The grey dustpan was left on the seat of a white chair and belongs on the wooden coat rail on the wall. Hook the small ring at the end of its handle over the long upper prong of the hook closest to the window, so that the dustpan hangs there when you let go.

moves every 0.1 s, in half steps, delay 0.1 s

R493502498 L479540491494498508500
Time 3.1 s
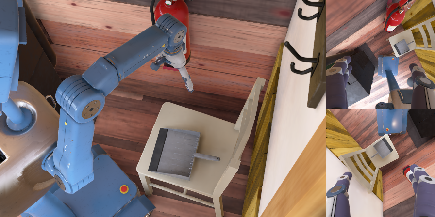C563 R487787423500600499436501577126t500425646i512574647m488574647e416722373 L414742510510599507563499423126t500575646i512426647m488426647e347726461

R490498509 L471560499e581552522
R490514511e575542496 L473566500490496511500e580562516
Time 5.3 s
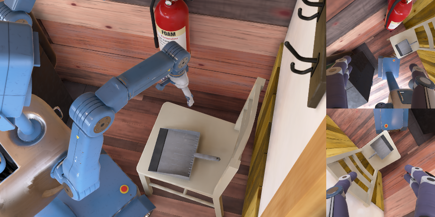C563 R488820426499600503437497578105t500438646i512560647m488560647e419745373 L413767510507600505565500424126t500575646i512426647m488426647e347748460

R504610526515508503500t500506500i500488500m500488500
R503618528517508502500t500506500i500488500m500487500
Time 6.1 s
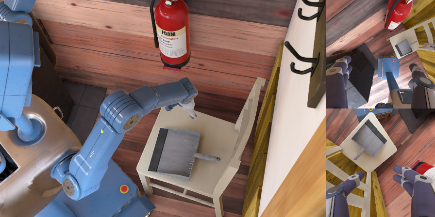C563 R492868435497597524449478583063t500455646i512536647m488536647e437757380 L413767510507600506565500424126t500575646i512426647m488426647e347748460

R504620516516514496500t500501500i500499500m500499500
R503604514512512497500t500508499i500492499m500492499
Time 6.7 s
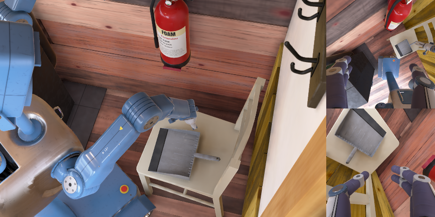C563 R495896438502594534458470586049t500465646i512532646m488532646e450774388 L413767510507600506565500424126t500575646i512426647m488426647e347748460

hold
hold
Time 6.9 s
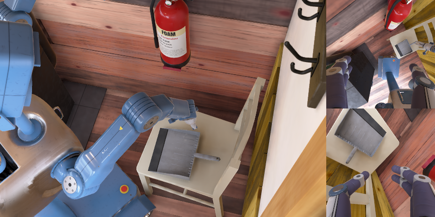C563 R495896438503594534458470586050t500466646i512532647m488532647e450774388 L413767510507600506565500424126t500575646i512426647m488426647e347748460

hold
R490500509
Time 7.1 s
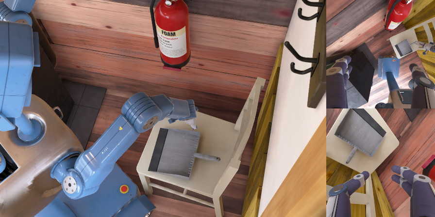C563 R495896438503594534458470586050t500466646i512532647m488532647e450774388 L413767510507600506565500424126t500575646i512426647m488426647e347748460

R486498510
R486498510
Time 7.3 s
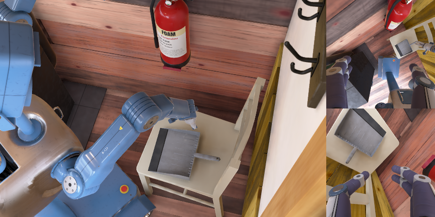C563 R495896438503594534458470586050t500466646i512532647m488532647e450774388 L413767510507600506565500424126t500575646i512426647m488426647e347748460

hold
hold
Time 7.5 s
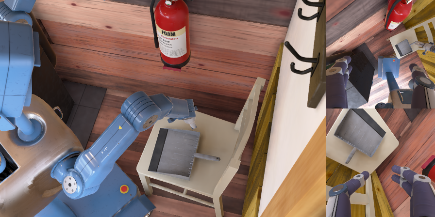C563 R495896438503594534457470586050t500466646i512532647m488532647e449774388 L413767510507600506565500424126t500575646i512426647m488426647e347748460

hold
R494502508
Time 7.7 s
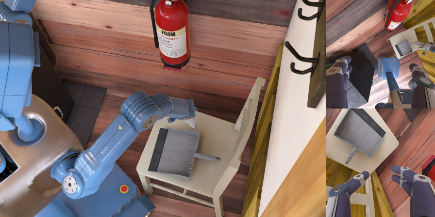C563 R495896438503594534457470586050t500466646i512532647m488532647e449774388 L413767510507600506565500424126t500575646i512426647m488426647e347748460

R498510511504504499500
R508528517505512497500
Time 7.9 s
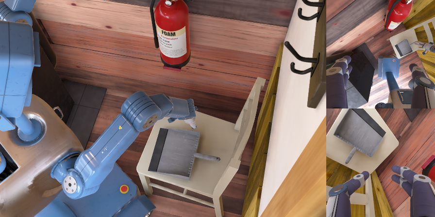C563 R495896439503594534458470586050t500466646i512532647m488532647e450774388 L413767510507600506565500424126t500575646i512426647m488426647e347748460

R518550522506520492500
R530574522506528490500
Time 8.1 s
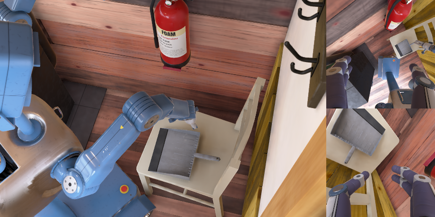C563 R497900440506593535462469587050t500466646i512532647m488532647e450776389 L413767510507600506565500424126t500575646i512426647m488426647e347748460

R535596510503536487500
R536616485498544482500
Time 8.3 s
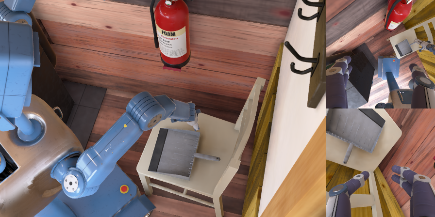C563 R502908442513593535471470591050t500466646i512532647m488532647e452782393 L413767510507600506565500424126t500575646i512426647m488426647e347748460

R529630460493550479500
R520626448489548478500
